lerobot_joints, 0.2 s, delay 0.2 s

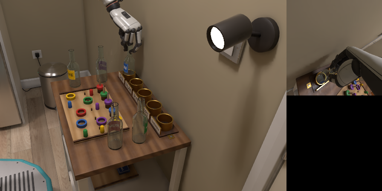R joints -19 43 64 -62 79 65, 793 125 180, 0 -2 -100, 59 -81 1, 18, tips 21 42 177, 33 83 178, 8 80 178, -14 61 80, -31 59 73. Torso joints 464. Base. Camera 364 -945 690, 36 75 -56, 91 -40 5
{"j1.pos": -19.4, "j2.pos": 43.1, "j3.pos": 64.3, "j4.pos": -62.2, "j5.pos": 78.6, "j6.pos": 65.3, "grip.pos": 13, "thumb_x.pos": 21.1, "thumb_y.pos": 42.2, "thumb_z.pos": 176.7, "index_x.pos": 33.3, "index_y.pos": 83.3, "index_z.pos": 178.4, "middle_x.pos": 8.3, "middle_y.pos": 79.9, "middle_z.pos": 177.6, "ring_x.pos": -14.3, "ring_y.pos": 61.0, "ring_z.pos": 79.9, "little_x.pos": -30.9, "little_y.pos": 59.1, "little_z.pos": 72.6, "t1.pos": 464.4, "forward.pos": 0.0, "left.pos": 0.0, "turn_left.pos": 0.0}

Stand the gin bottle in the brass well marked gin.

{"j1.pos": -19.4, "j2.pos": 43.1, "j3.pos": 64.3, "j4.pos": -62.2, "j5.pos": 78.6, "j6.pos": 65.3, "grip.pos": 30, "thumb_x.pos": 20.9, "thumb_y.pos": 30.0, "thumb_z.pos": 176.3, "index_x.pos": 33.3, "index_y.pos": 97.6, "index_z.pos": 177.8, "middle_x.pos": 8.3, "middle_y.pos": 97.1, "middle_z.pos": 177.7, "ring_x.pos": -14.3, "ring_y.pos": 57.5, "ring_z.pos": 84.4, "little_x.pos": -30.4, "little_y.pos": 57.1, "little_z.pos": 77.6, "t1.pos": 464.4, "forward.pos": 0.0, "left.pos": -0.1, "turn_left.pos": 0.0}
